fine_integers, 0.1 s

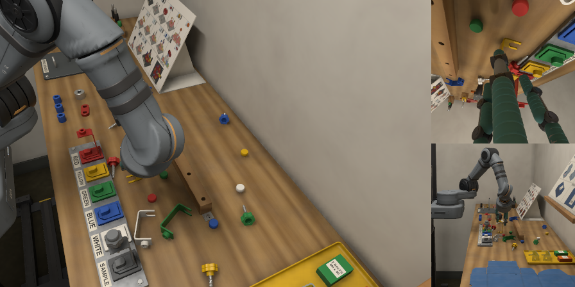R 418 18 97, 1 62 -79, -50 -68 -54, 51. Base. Camera 318 -529 672, 36 63 -69, 89 -46 4
41801,1761,9670,-24008,6479,2108,5072,0,0,0

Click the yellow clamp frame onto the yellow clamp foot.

41224,2822,11171,-26343,7134,1501,5046,1,-8,-2
